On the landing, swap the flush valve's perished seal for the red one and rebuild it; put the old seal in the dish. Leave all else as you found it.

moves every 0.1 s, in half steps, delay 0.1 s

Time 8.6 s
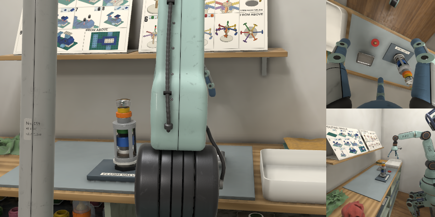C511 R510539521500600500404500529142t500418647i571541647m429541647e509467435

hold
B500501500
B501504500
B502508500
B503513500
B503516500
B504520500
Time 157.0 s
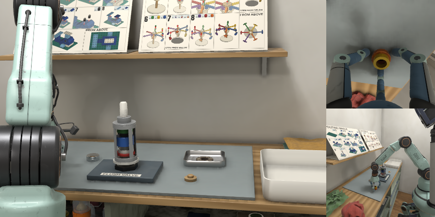C511 R406602562500600500455500411055t500465647i531518646m470518647e428483499

Rt500505500i496498500m505497500
Rt500505500i496498500m505497500
Rt500505500i496498500m505497500
Rt500505500i496498500m502499500
Rt500504499i495497499m506497498
Rt500510496i487492495m514492494
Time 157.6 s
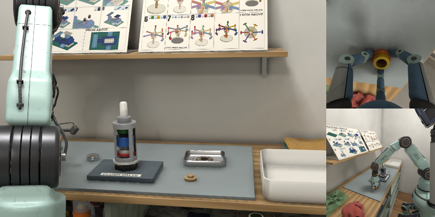C511 R406602562500600500455500411043t500472647i527516647m475514647e428483499

Rt500516493i479488490m522487489
R500490500t500517492i478487489m522487488
R500470500t500516493m521488489
R507442498
R520418496
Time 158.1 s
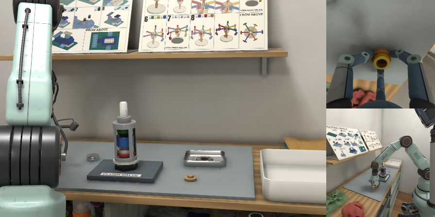C511 R406598561500600500455500411039t500473646i526515646m478513646e428482497

R538408494
R558412490
R569416490
R572418489
R572420489
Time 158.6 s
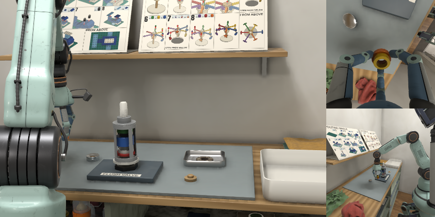C511 R422571559500600501454500411039t500473646i526515646m478513646e436471481

R572418489
R575418489
R575418489
R577426489
R586440486
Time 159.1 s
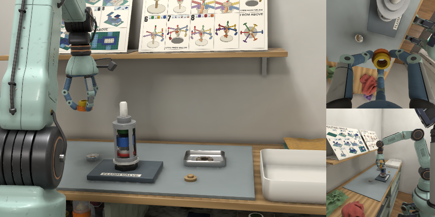C511 R441551556500600501454500411039t500473646i526515646m478513646e440467473

R595460484
R601480484
R590496487
R568502491
R538502494
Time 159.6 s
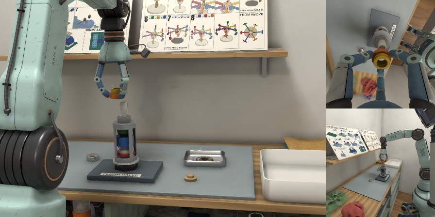C511 R466544552500600500454500411039t500473646i526515646m478513646e444467469

hold
R503502500i479486489m520490490
hold
hold
hold
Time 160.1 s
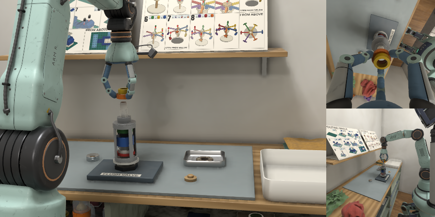C511 R469544552500600500454500411040t500473646i526515646m478514646e445467470

hold
R499500501
hold
R497500500
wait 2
Ri478488490m519489491
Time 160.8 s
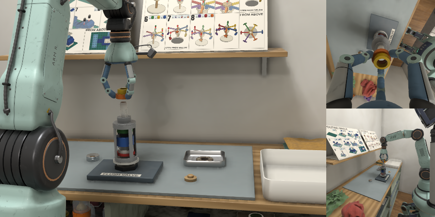C511 R469544552500600500454500411040t500473646i526515646m478514646e445467470

hold
R501510501
R500520503
R499524501
R499526501
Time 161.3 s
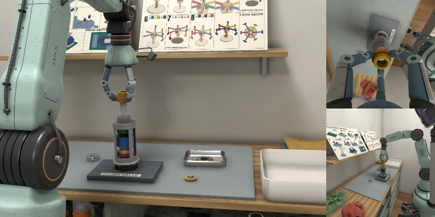C511 R469547552500600500454500411040t500473646i526515646m478513646e445467470

R500526500
R500524500
R500522500
R500520500
R500516500
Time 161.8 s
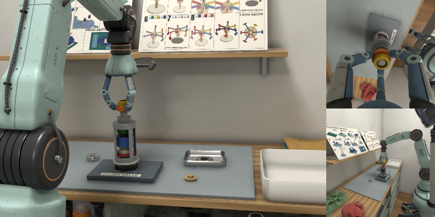C511 R469553552500600500454500411040t500473646i526515646m478513646e445468472

R500514500i478486489
R500508500
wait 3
R501502501
R501504501
hold
hold
R503504500500506500500
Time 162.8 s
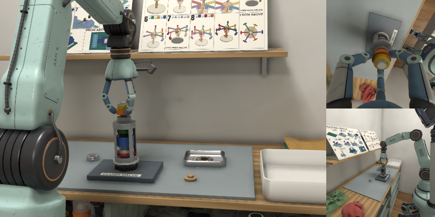C511 R468556552500600500454500411039t500473646i526516646m477513646e445468473

R504504498500514500500
R504504498500530500500
R504504498500550500500i479486489m521490490
R503504497500576500500
R503504497499598501500
